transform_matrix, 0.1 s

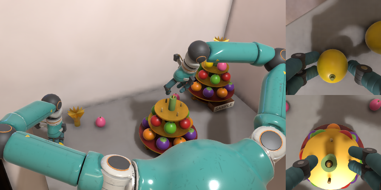R 455 -82 284, 37 10 -93, 27 -96 0, 43, tips 0 -31 146, 12 29 147, -12 29 147. L 492 388 30, 0 0 -100, 93 -37 0, 37, tips 0 28 145, 12 -27 146, -12 -27 146. Base. Camera -392 331 967, 75 -25 -61, -27 -96 6
right matrix: 0.892 0.265 0.365 0.455 0.247 -0.964 0.098 -0.082 0.378 0.003 -0.926 0.284; gripper: 0.043; thumb: 0.000 -0.031 0.146; index: 0.012 0.029 0.147; middle: -0.012 0.029 0.147
left matrix: 0.374 0.928 0.000 0.492 0.928 -0.374 -0.002 0.388 -0.002 0.001 -1.000 0.030; gripper: 0.037; thumb: 0.000 0.028 0.145; index: 0.012 -0.027 0.146; middle: -0.012 -0.027 0.146
base: 0.000 0.000 0.000

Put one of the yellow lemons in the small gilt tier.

right matrix: 0.902 0.223 0.369 0.493 0.208 -0.975 0.082 -0.101 0.378 0.003 -0.926 0.284; gripper: 0.056; thumb: 0.000 -0.037 0.146; index: 0.012 0.036 0.147; middle: -0.012 0.035 0.147
left matrix: 0.374 0.928 0.000 0.493 0.928 -0.374 -0.002 0.387 -0.002 0.001 -1.000 0.036; gripper: 0.019; thumb: 0.000 0.000 0.133; index: 0.012 -0.006 0.139; middle: -0.012 -0.006 0.139
